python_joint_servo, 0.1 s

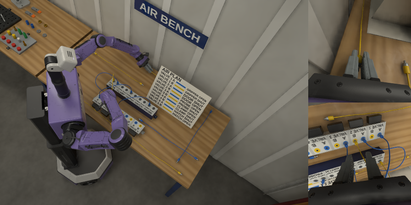R joints 125 25 69 134 -62 -53 74, 289 39 217, 4 36 -93, -68 69 23, 30. L joints 88 46 40 53 37 -49 80, 664 364 38, 55 -61 -58, -74 -67 0, 13. Torso joints 823. Base. Camera 244 -744 1657, 20 44 -87, 97 -24 11
right.servo_j([2.187, 0.443, 1.206, 2.347, -1.087, -0.931, 1.296])
right.gripper.move(0.030)
left.servo_j([1.541, 0.801, 0.694, 0.933, 0.654, -0.848, 1.397])
left.gripper.move(0.013)
torso.move(0.823)
base.move(0.000, 0.000, 0.000)

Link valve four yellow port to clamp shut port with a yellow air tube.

right.servo_j([2.189, 0.440, 1.207, 2.347, -1.088, -0.930, 1.300])
left.servo_j([1.621, 0.922, 0.651, 1.042, 0.618, -0.856, 1.377])
left.gripper.move(0.000)
